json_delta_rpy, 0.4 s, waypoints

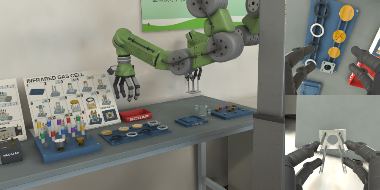R 631 -387 143, 1 0 -100, -1 100 0, 42, tips 18 -28 147, 18 29 146, -18 29 146, -18 -28 146. L 468 278 173, 0 0 -100, 100 0 0, 65, tips 18 41 147, 18 -40 146, -18 -40 146, -18 40 146. Base. Camera -586 1098 467, 74 -64 -21, -66 -75 -5

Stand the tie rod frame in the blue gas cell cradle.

{"right": {"position": {"x": -101.5, "y": 131.3, "z": 12.1}, "rotation": {"roll": -0.1, "pitch": 0.6, "yaw": -5.0}, "grip": 0.21, "thumb": {"thumb_x": 0.0, "thumb_y": 7.4, "thumb_z": -1.8}, "index": {"index_x": 0.0, "index_y": -9.4, "index_z": -2.3}, "middle": {"middle_x": 0.0, "middle_y": -10.1, "middle_z": -2.0}, "ring": {"ring_x": 0.0, "ring_y": 9.2, "ring_z": -1.9}}, "left": {"position": {"x": -0.4, "y": 0.6, "z": 0.0}, "thumb": {"thumb_x": 0.0, "thumb_y": -0.2, "thumb_z": 0.0}, "index": {"index_x": 0.0, "index_y": 0.0, "index_z": 0.3}, "middle": {"middle_x": 0.0, "middle_y": 0.0, "middle_z": 0.3}, "ring": {"ring_x": 0.0, "ring_y": 0.0, "ring_z": 0.3}}, "base": {"forward": -0.1, "left": 0.1, "turn_left": 0.0}}
